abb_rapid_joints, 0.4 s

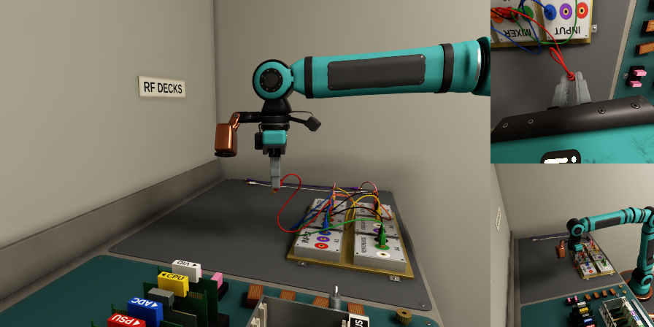R joints -6 5 87 -1 88 -6, 703 64 161, -2 -1 -100, -20 98 -1, 12. Base. Camera 520 740 342, 35 -92 -19, -93 -35 -1
MoveAbsJ [-5.9,5.0,87.5,-0.6,88.5,-5.8], vmax, fine, tool0;
g_MoveTo 12.4;
Set_base [0.0,0.0,0.0];

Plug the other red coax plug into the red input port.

MoveAbsJ [-7.9,4.1,92.1,-1.1,101.5,-3.6], vmax, fine, tool0;
g_MoveTo 0.4;
